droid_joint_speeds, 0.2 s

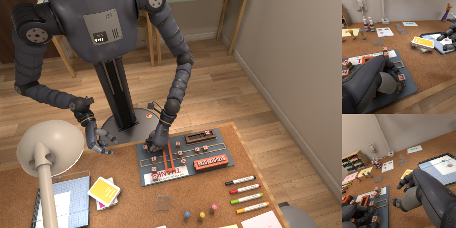R joints -18 31 -25 128 -22 -46 113, 439 -149 124, 54 61 -57, 75 -66 0, 15, tips 15 26 124, 15 67 125, 6 43 74, -10 40 66, -21 39 60. L joints 18 25 -47 95 50 -39 29, 457 -19 34, -21 -61 -76, -94 33 0, 6, tips 15 -32 125, 16 -63 126, 7 -43 74, -10 -40 66, -22 -39 59. Torso joints 734. Base. Camera 864 -123 811, -53 30 -79, 49 87 0

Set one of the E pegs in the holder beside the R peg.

[0.00, 0.00, 0.00, 0.00, 0.00, 0.00, 0.00, 0.85, 0.000, 0.000, 0.000, 0.000, 0.000, 0.000, 0.000, 0.000, 0.000, 0.000, 0.000, 0.000, 0.000, 0.000, 0.000, 0.00, 0.00, 0.00, 0.00, 0.00, 0.00, 0.00, 1.00, 0.000, -0.044, -0.018, 0.004, 0.034, -0.018, 0.000, -0.002, -0.013, 0.001, 0.000, -0.011, 0.004, 0.000, -0.010, 0.000, 0.000, 0.000, 0.00]
